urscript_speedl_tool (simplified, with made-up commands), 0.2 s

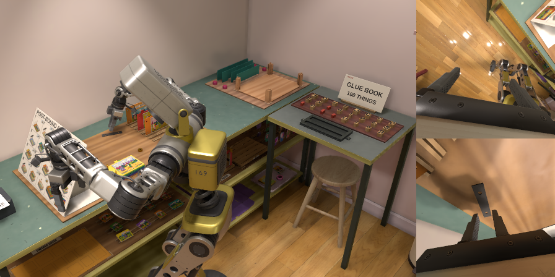R -527 1132 1903, -39 91 -14, 33 0 -94, 29. L -438 856 1018, 0 100 0, 26 0 96, 110. Base. Camera 1185, -1 54 84, 100 1 0

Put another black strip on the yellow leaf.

right: speedl(in_tool([0.006, 0.000, 0.016, 0.00, 0.00, 0.00]), a=5)
right: rq_move(187)
left: speedl(in_tool([0.000, 0.000, 0.000, 0.00, 0.00, 0.00]), a=5)
left: rq_move(0)
set_base([0.000, 0.000, 0.00])
